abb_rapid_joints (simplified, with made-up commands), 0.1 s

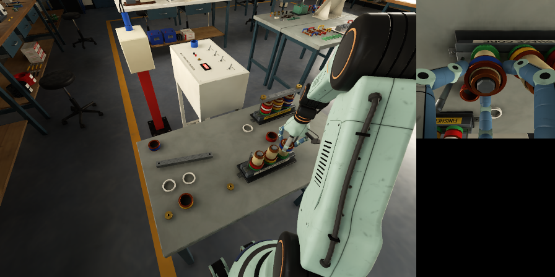R joints 45 28 106 9 42 -111, 330 -339 115, 0 1 -100, 50 87 1, 52, tips 0 -34 146, 29 17 146, -30 17 146. Torso joints 282. Base. Camera 42 178 709, 59 -27 -76, -42 -91 0
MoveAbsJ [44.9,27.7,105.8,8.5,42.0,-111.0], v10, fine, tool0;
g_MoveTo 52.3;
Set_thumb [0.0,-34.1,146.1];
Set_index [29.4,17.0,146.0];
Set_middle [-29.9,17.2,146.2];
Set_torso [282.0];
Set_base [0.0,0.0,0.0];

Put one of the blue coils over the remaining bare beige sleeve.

MoveAbsJ [44.6,30.6,106.6,9.2,38.1,-111.5], v200, fine, tool0;
g_MoveTo 37.5;
Set_thumb [0.0,-22.3,142.5];
Set_index [13.8,8.7,140.7];
Set_middle [-13.7,8.2,140.7];
